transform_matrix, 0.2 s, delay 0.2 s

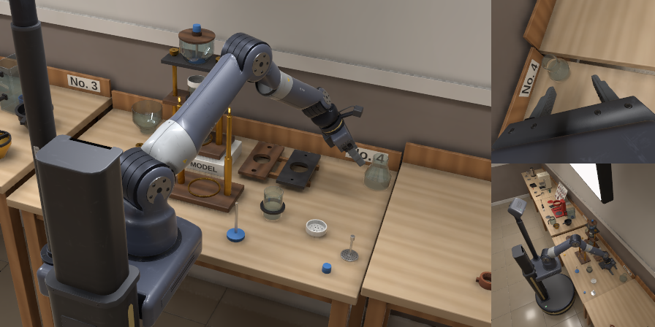R 639 -376 891, 30 -55 -78, -88 -47 -1, 72. Base. Camera -970 -592 1878, 79 27 -55, 35 -94 4
matrix: 0.357 -0.884 0.302 0.639 -0.691 -0.467 -0.551 -0.376 0.629 -0.012 -0.778 0.891; gripper: 0.072
base: 0.000 0.000 0.000

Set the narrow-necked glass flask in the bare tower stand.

matrix: 0.423 -0.837 0.348 0.695 -0.650 -0.548 -0.527 -0.397 0.631 -0.003 -0.776 0.889
